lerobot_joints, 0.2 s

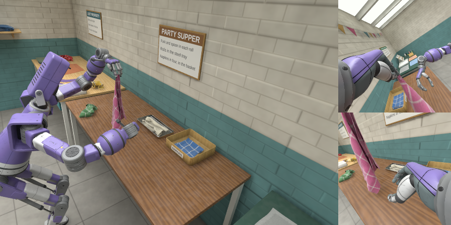R joints 114 57 -73 81 132 -62 -6, 567 -167 210, -31 61 -73, 83 55 11, 40, tips 15 19 124, 21 74 126, 4 75 125, -12 74 122. L joints 131 28 -37 74 102 -78 -13, 555 44 502, 20 -52 -83, -32 77 -56, 0, tips 12 -48 123, 21 -51 126, 3 -48 126, -13 -47 121. Torso joints 341. Base. Camera 346 -1264 937, 37 81 -46, 92 -38 7
{"right_j1.pos": 114.4, "right_j2.pos": 56.7, "right_j3.pos": -73.0, "right_j4.pos": 81.2, "right_j5.pos": 131.5, "right_j6.pos": -62.4, "right_j7.pos": -5.9, "right_grip.pos": 42, "right_thumb_x.pos": 15.2, "right_thumb_y.pos": 19.3, "right_thumb_z.pos": 124.1, "right_index_x.pos": 20.6, "right_index_y.pos": 73.8, "right_index_z.pos": 125.7, "right_middle_x.pos": 3.7, "right_middle_y.pos": 74.7, "right_middle_z.pos": 125.3, "right_ring_x.pos": -12.2, "right_ring_y.pos": 74.3, "right_ring_z.pos": 122.0, "left_j1.pos": 130.7, "left_j2.pos": 28.0, "left_j3.pos": -37.0, "left_j4.pos": 74.1, "left_j5.pos": 102.4, "left_j6.pos": -78.2, "left_j7.pos": -12.8, "left_grip.pos": 0, "left_thumb_x.pos": 12.3, "left_thumb_y.pos": -48.2, "left_thumb_z.pos": 122.7, "left_index_x.pos": 20.6, "left_index_y.pos": -51.3, "left_index_z.pos": 125.9, "left_middle_x.pos": 3.0, "left_middle_y.pos": -47.9, "left_middle_z.pos": 125.8, "left_ring_x.pos": -13.0, "left_ring_y.pos": -46.7, "left_ring_z.pos": 121.4, "t1.pos": 340.7, "forward.pos": 0.0, "left.pos": 0.0, "turn_left.pos": 0.0}

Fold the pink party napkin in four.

{"right_j1.pos": 114.1, "right_j2.pos": 56.0, "right_j3.pos": -72.7, "right_j4.pos": 79.8, "right_j5.pos": 132.7, "right_j6.pos": -64.1, "right_j7.pos": -6.4, "right_grip.pos": 42, "right_thumb_x.pos": 15.3, "right_thumb_y.pos": 19.1, "right_thumb_z.pos": 124.1, "right_index_x.pos": 20.5, "right_index_y.pos": 73.9, "right_index_z.pos": 125.6, "right_middle_x.pos": 3.7, "right_middle_y.pos": 74.7, "right_middle_z.pos": 125.3, "right_ring_x.pos": -12.2, "right_ring_y.pos": 74.4, "right_ring_z.pos": 122.0, "left_j1.pos": 130.6, "left_j2.pos": 25.7, "left_j3.pos": -35.3, "left_j4.pos": 69.3, "left_j5.pos": 106.1, "left_j6.pos": -81.1, "left_j7.pos": -19.4, "left_grip.pos": 0, "left_thumb_x.pos": 17.9, "left_thumb_y.pos": -65.2, "left_thumb_z.pos": 114.9, "left_index_x.pos": 19.5, "left_index_y.pos": -36.9, "left_index_z.pos": 119.9, "left_middle_x.pos": 4.6, "left_middle_y.pos": -40.4, "left_middle_z.pos": 121.9, "left_ring_x.pos": -13.0, "left_ring_y.pos": -47.5, "left_ring_z.pos": 121.4, "t1.pos": 340.7, "forward.pos": -0.1, "left.pos": 0.0, "turn_left.pos": 0.0}
